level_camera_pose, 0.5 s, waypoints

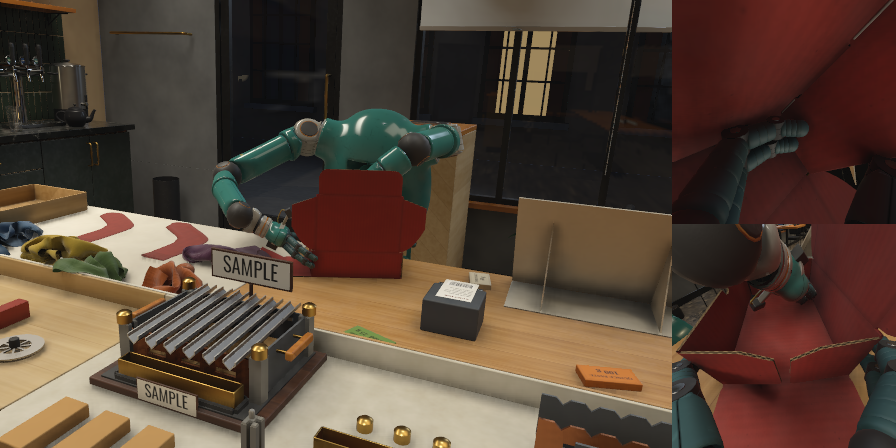R -39 485 1462, 90 43 0, 0 0 -100, 126, tips 0 -93 133, 12 91 136, -12 88 138. L 177 508 1410, 76 50 -42, 65 -57 50, 66, tips 0 94 133, 12 14 125, -12 8 132. Base. Camera 530, 1 26 96, 100 -4 0
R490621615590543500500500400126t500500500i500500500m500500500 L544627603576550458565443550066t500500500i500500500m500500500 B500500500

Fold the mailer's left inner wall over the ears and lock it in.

Rt500504503i500496502m500498501 L543625602576549458565445553067t500502499i500501499m500502500
